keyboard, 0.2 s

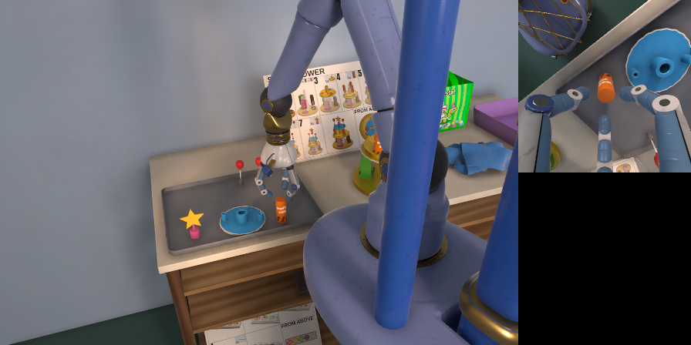R 12 611 904, 0 100 0, -64 0 77, 43, tips 0 -29 146, 26 15 147, -25 15 146. Base. Camera 711, -4 52 85, 100 7 0

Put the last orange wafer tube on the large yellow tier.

> a1 f17 w1 x9 thumb 0 2 0 index -2 -1 0 middle 2 -1 0
